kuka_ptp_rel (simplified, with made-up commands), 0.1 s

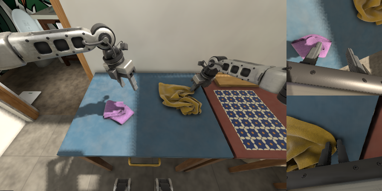R joints 74 38 -96 52 -84 60 -8, 581 -312 132, 14 14 -98, 34 -94 -8, 15. L joints 89 33 -92 97 -84 74 32, 453 64 290, 0 -26 -96, -51 -83 23, 61. Torso joints 437. Base. Head 0 50. Camera 116 0 623, 64 0 -76, 0 -100 0

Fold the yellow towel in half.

R: PTP_REL {A1 0.05, A2 0.02, A3 -0.10, A4 0.46, A5 -0.18, A6 -0.09, A7 0.50}
R: GRIP(7.3)
